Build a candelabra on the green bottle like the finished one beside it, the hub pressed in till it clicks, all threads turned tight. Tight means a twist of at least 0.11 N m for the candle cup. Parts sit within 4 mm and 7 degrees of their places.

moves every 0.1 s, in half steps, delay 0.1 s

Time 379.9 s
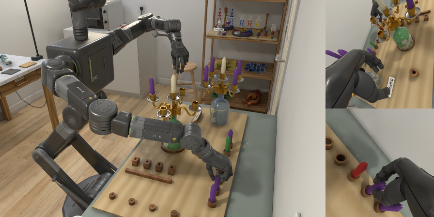C529 R546685443500600501600500498012t515533624i524557625m506562625r490540563l479539557e446623452 L516633589500600500468500595045t515484624i524424625m506423625r490460566l478461559e474593680

R497488500l500500498
R497476500r500500497l500500498
R499464498
R497452503i498494498m499493497r500501497l500501498
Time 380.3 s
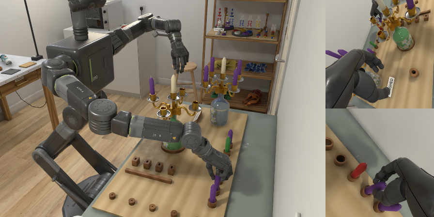C529 R546682443500600501600500498012t515533624i525557625m507562625r490540560l479539554e446621451 L516633589500600500468500595045t515484624i524424625m506423625r490460566l478461559e474593680

R487432519e483460475
R477410541500498500500
R466396567500498503500r499501498l500501498
R459390586501498504500
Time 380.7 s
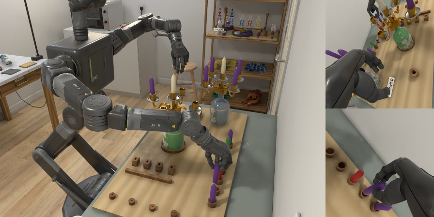C529 R544668448500600500600500498011t515533624i524557625m506562625r490541557l479540552e441613445 L516633589500600500468500595045t515484624i524424625m506423625r490460566l478461559e474593680

R461386598
R466384598503498503500r500502499l500501500e496438495
R473382597
R479382601501500504500
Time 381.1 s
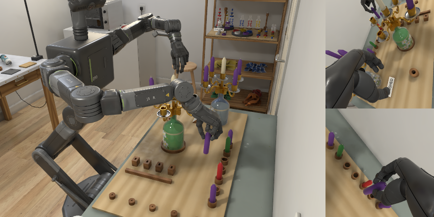C529 R537649465499600501600501499011t515533624i524557625m506562625r490542556l478541551e438604442 L516633589500600500468500595045t515484624i524424625m506423625r490460566l478461559e474593680

R484384607501500504500
R487392610
R489408618503502503500e541442550
R490432623e544444557
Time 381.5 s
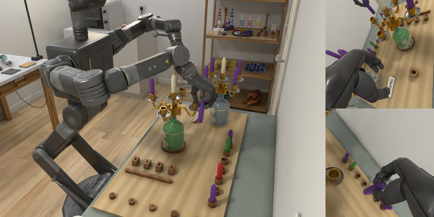C529 R534624488496600501600504499011t515533624i524557625m506562625r490543556l478542551e445589450 L516633589500600500468500595045t515484624i524424625m506423625r490460566l478461559e474593680

R493464604
R495490573501500502500
R495502536
hold
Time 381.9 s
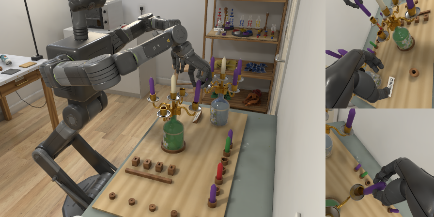C529 R533618507495600502600505498011t515533624i524557625m506562625r490543556l478542551e451585457 L516633589500600500468500595045t515484624i524424625m506423625r490460566l478461559e474592680

hold
hold
hold
R497498500499500498500
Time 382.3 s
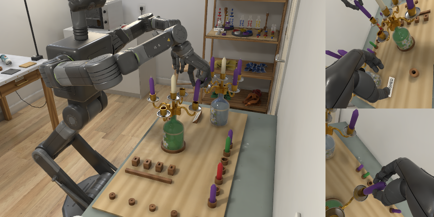C529 R533618508495600503600505498011t515533624i524557625m506562625r490543556l478542551e451585457 L516633589500600500468500595045t515484624i524424625m506423625r490460566l478461559e474592680

R496502501496500495500
R494504502496500493500
R494504502496500493500
R494504500
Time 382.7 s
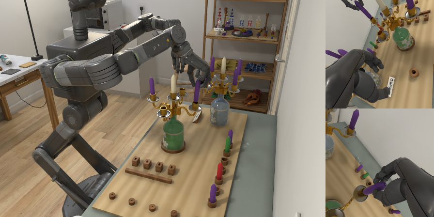C529 R533619508497600501600503498011t515533624i524557625m506562625r490543556l478542551e450585457 L516633589500600500468500595045t515484624i524424625m506423625r490460566l478461559e474592680

R496504498
R496504498499500498500
R497506500
R497508500
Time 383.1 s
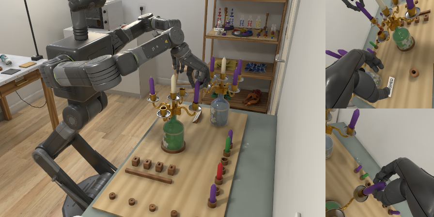C529 R532620508500600499600500498011t515533624i524557625m506562625r490543556l478542551e450586456 L516633589500600500468500595045t515484624i524424625m506423625r490460566l478461559e474592680

R496508498
R496508498
R496510498
R497510500
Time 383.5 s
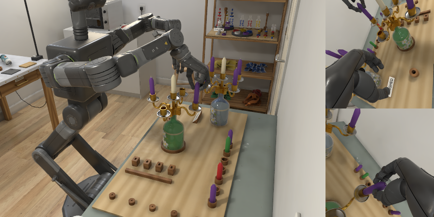C529 R532622508500600499600500498011t515533624i524557625m506562625r490543556l478542551e450587456 L516633589500600500468500595045t515484624i524424625m506423625r490460566l478461559e474592680

R497508500
R497508500
R497508500
R496506498
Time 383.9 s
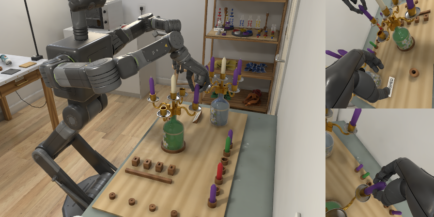C529 R532625508500600499600500498011t515533624i524557625m506562625r490543556l478542551e450588456 L516633589500600500468500595045t515484624i524424625m506423625r490460566l478461559e474592680

hold
hold
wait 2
Rt501509498i499495499m500494498
R499496498t500503499i500498499m500498499
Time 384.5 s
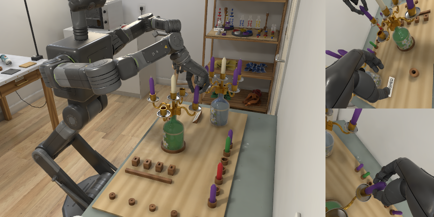C529 R532625508500600499600500498011t515533624i524557625m506562625r490543556l478542551e450588455 L516633589500600500468500595045t515484624i524424625m506423625r490460566l478461559e474592680

Rt500499500i500501500m500501500
R497494500t500499500i500502500m500502500
R497486500t500499500i500502500m500502500
R497474500t500498500i500503500m500502500
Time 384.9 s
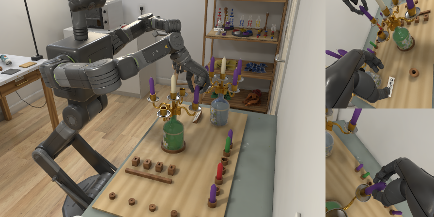C529 R532625508500600499600500498016t515531624i525559626m506564625r490543556l478542551e450588456 L516633589500600500468500595045t515484624i524424625m506423625r490460566l478461559e474592680

R497458500t500495500i500507500m500505500r500499501l500499501
R496450493t500490500i500514500m500510500r500499502l500500503
R500460460i499511500m500507500r500498506l500499504
R505478421i499507500r500499504l501498506e475498474
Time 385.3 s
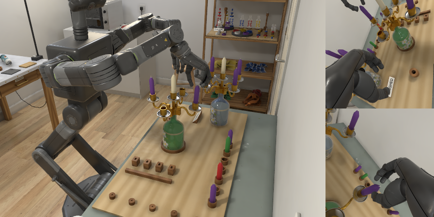C529 R532617508500600499600500498031t515524624i525569625m506572625r490542557l478542553e450585456 L516633589500600500468500595045t515484624i524424625m506423625r490460566l478461559e474592680

R509506389502498499500m501501500r500499507e463514458
R510528372r500499505l500500502
R512554373r500499503l500500502
R514572382500498500500r500500502
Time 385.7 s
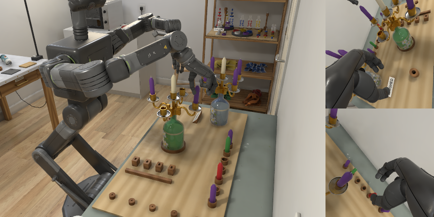C529 R535621483500600500600500499038t515521624i524573626m507574625r490540565l478540558e442590447 L516633588500600500468500595045t515484624i524424625m506423625r490460566l478461559e474592680

R513586393
R511594400l501499501
R509600404e481548482
R507600404502502499500
